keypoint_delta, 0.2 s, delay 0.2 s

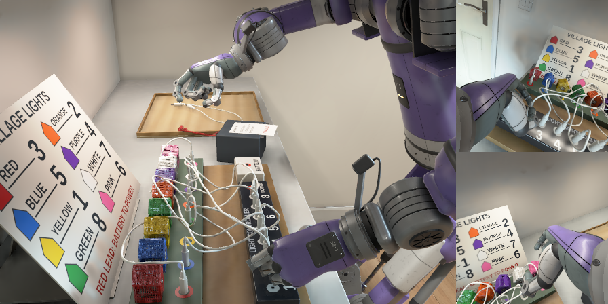R -82 277 892, -37 71 -60, -85 0 53, 35, tips 16 12 111, 15 81 112, 6 43 74, -10 40 66. L 48 399 521, -45 64 62, 80 -1 60, 0, tips 18 -35 106, 19 -54 108, 7 -45 62, -11 -43 55. Base. Camera 465, -1 40 92, 100 1 0

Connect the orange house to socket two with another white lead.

R500500500504500497497500502t500500500i500500500m500500500r500500500 L504509500498499501498499501t503480490i505520483r500500500 B500500500
